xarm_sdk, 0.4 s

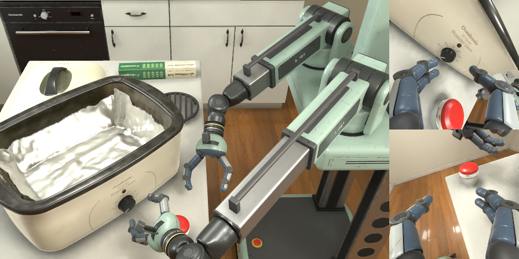R 463 335 75, 16 88 -45, 96 -24 -13, 82, tips 0 -50 146, 12 49 147, -12 49 147. L 623 448 107, 50 -79 -35, -48 -59 64, 57, tips 0 38 145, 12 -37 146, -12 -37 146. Camera 511 1071 921, -2 -75 -66, -100 2 1
right.set_servo_cartesian([463.0, 335.2, 75.2, -163.3, -62.3, 60.9])
right.set_gripper_position(550)
right.move_thumb(0.0, -49.9, 145.5)
right.move_index(11.5, 48.8, 146.7)
right.move_middle(-11.5, 48.8, 146.7)
left.set_servo_cartesian([622.6, 448.3, 106.9, 118.6, -42.8, 12.1])
left.set_gripper_position(387)
left.move_thumb(0.0, 37.8, 145.2)
left.move_index(11.5, -36.8, 146.2)
left.move_middle(-11.5, -36.8, 146.2)

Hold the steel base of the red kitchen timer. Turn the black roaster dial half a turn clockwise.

right.set_servo_cartesian([514.9, 375.3, 48.9, -178.3, -73.6, 71.1])
right.set_gripper_position(552)
right.move_thumb(0.0, -50.2, 145.5)
right.move_index(11.5, 48.5, 146.7)
right.move_middle(-11.5, 48.5, 146.7)
left.set_servo_cartesian([641.9, 443.8, 86.8, 108.3, -46.2, 18.0])
left.set_gripper_position(392)
left.move_thumb(0.0, 37.5, 145.3)
left.move_index(11.5, -37.1, 146.2)
left.move_middle(-11.5, -37.1, 146.2)
